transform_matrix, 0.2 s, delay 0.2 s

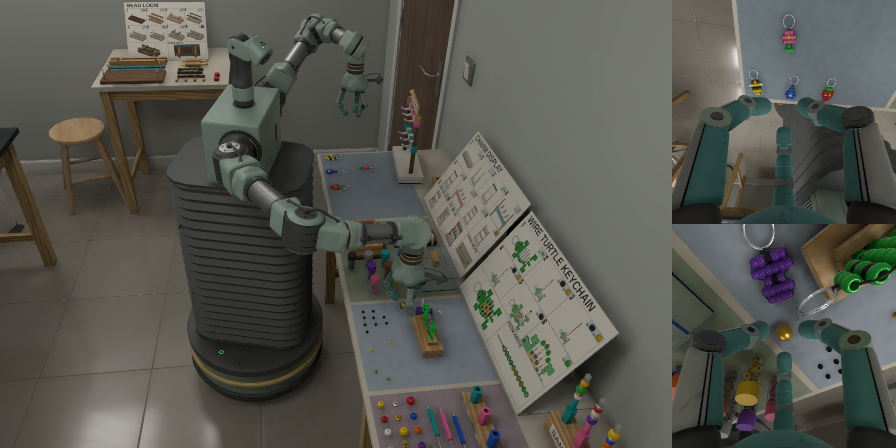R 554 -395 832, 0 0 -100, -77 -64 0, 36, tips 0 -26 146, 23 13 146, -22 13 146. L 328 317 1036, 0 0 -100, 76 -65 0, 32, tips 0 24 146, 21 -12 147, -21 -12 147. Base. Camera 472 -1439 1867, -9 79 -61, 99 13 3
right matrix: 0.641 -0.767 -0.002 0.554 -0.767 -0.641 0.003 -0.395 -0.004 -0.001 -1.000 0.832; gripper: 0.036; thumb: 0.000 -0.026 0.146; index: 0.023 0.013 0.146; middle: -0.022 0.013 0.146
left matrix: 0.646 0.763 -0.004 0.328 0.763 -0.646 -0.001 0.317 -0.003 -0.002 -1.000 1.036; gripper: 0.032; thumb: 0.000 0.024 0.146; index: 0.021 -0.012 0.147; middle: -0.021 -0.012 0.147
base: 0.000 0.000 0.000

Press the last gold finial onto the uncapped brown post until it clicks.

right matrix: 0.641 -0.767 -0.001 0.554 -0.767 -0.641 0.005 -0.395 -0.004 -0.003 -1.000 0.818; gripper: 0.035; thumb: 0.000 -0.025 0.146; index: 0.022 0.013 0.146; middle: -0.023 0.013 0.146
left matrix: 0.646 0.763 -0.004 0.328 0.763 -0.646 0.000 0.317 -0.002 -0.003 -1.000 1.036
base: 0.000 0.000 -0.001
